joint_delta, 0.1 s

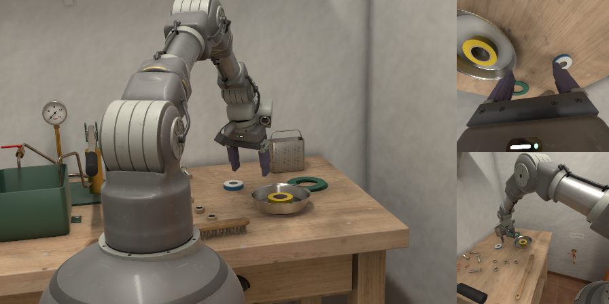R joints -20 61 -3 70 -1 34 17, 672 210 86, 27 5 -96, -6 100 3, 78. Torso joints 239. Camera -741 -690 609, 79 54 -27, 56 -83 -4

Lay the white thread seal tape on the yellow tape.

R482535525439475487445500
